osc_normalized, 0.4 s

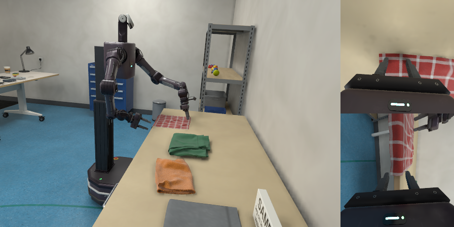R 324 -218 804, 90 22 -37, 36 8 93, 46. L 610 45 816, 29 0 -96, 0 -100 0, 50. Base. Camera 668 -1842 1417, -11 95 -29, 99 13 6

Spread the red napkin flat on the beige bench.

[0.000, 0.000, 0.000, 0.000, 0.000, 0.000, 0.16, 0.086, -0.003, 0.000, 0.000, 0.000, 0.000, 0.10, 0.000, 0.000, 0.000]
